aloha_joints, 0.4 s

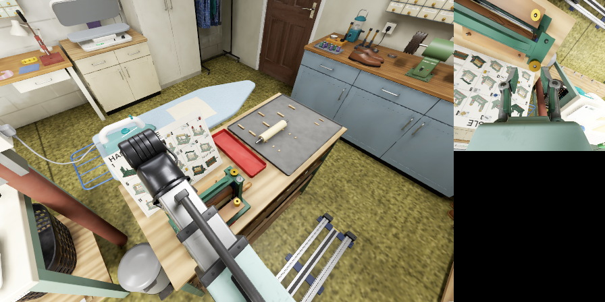R joints -92 111 52 52 0 -112 154, 32 524 262, 1 0 -100, -89 -46 0, 43. Torso joints 642. Base. Head 50 50. Camera 4 229 778, 41 49 -77, 77 -64 0
[-1.608, 1.946, 0.052, 0.052, -0.007, -1.948, 2.693, 0.45, 0.642, 0.000, 0.000, 0.000, 0.874, 0.874]

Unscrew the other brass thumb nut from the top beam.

[-1.636, 1.918, 0.050, 0.050, -0.006, -1.919, 2.921, 0.45, 0.642, 0.000, 0.000, 0.000, 0.874, 0.874]
